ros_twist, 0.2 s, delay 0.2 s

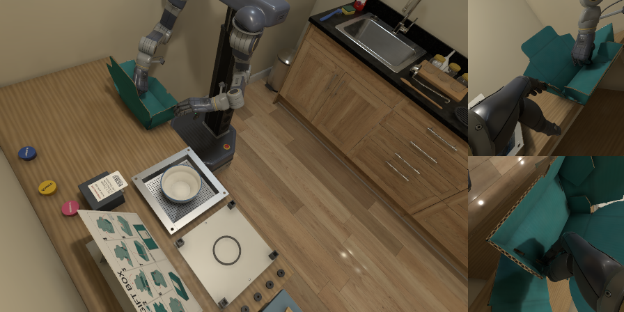R 449 -77 810, 47 -38 -79, 22 92 -31, 0, tips 12 34 124, 17 48 124, 5 50 123, -12 48 120, -28 90 109. L 349 213 885, 43 -27 -86, -74 46 -50, 88, tips 15 5 125, 21 -98 126, 4 -98 125, -13 -99 121, -28 -99 105. Base. Camera 866 847 1814, -49 -30 -82, -74 64 21

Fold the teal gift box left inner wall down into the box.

right_twist: {linear: {x: 0.000, y: 0.000, z: 0.000}, angular: {x: 0.00, y: 0.00, z: 0.00}}
right_gripper: {position: 0.000}
right_thumb: {thumb_x: 0.000, thumb_y: 0.000, thumb_z: 0.000}
right_index: {index_x: 0.000, index_y: 0.000, index_z: 0.000}
right_middle: {middle_x: 0.000, middle_y: 0.000, middle_z: 0.000}
right_ring: {ring_x: 0.000, ring_y: 0.000, ring_z: 0.000}
right_little: {little_x: 0.000, little_y: 0.000, little_z: 0.000}
left_twist: {linear: {x: -0.016, y: -0.156, z: 0.004}, angular: {x: 0.07, y: 0.13, z: 0.19}}
left_gripper: {position: 0.087}
left_thumb: {thumb_x: 0.000, thumb_y: 0.000, thumb_z: 0.000}
left_index: {index_x: 0.000, index_y: 0.000, index_z: 0.000}
left_middle: {middle_x: 0.000, middle_y: 0.000, middle_z: 0.000}
left_ring: {ring_x: 0.000, ring_y: 0.000, ring_z: 0.000}
left_little: {little_x: 0.000, little_y: 0.000, little_z: 0.000}
cmd_vel: {linear: {x: 0.000, y: 0.000}, angular: {z: 0.00}}
